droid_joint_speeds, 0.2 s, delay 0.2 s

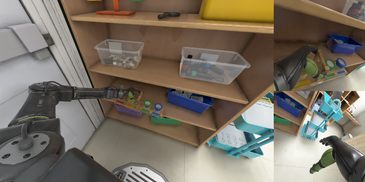R joints -36 58 99 132 94 -115 16, 194 -466 735, 0 0 -100, 99 -14 0, 96, tips 15 -12 123, 21 106 124, 4 106 125, -13 107 122, -28 104 102. L joints 64 65 -95 89 7 8 129, 544 254 480, 16 -77 -61, -99 -15 -8, 86, tips 14 2 125, 22 -103 125, 5 -97 126, -10 -43 56, -22 -41 51. Torso joints 36. Base. Head 28 43. Camera 93 39 1011, 65 34 -68, 46 -89 0

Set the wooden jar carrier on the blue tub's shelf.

[0.00, 0.00, 0.00, 0.00, 0.00, 0.00, 0.00, 0.00, 0.000, 0.000, 0.000, 0.000, 0.000, 0.000, 0.000, 0.000, 0.000, 0.000, 0.000, 0.000, 0.000, 0.000, 0.000, 0.14, -0.26, -0.15, -0.61, -0.02, 0.37, 0.14, 0.25, 0.000, 0.000, 0.000, 0.000, 0.000, 0.000, 0.000, 0.000, 0.000, 0.000, 0.000, 0.000, 0.000, 0.000, 0.000, 0.000, 0.000, 0.000, 0.00, 0.00, 0.00]
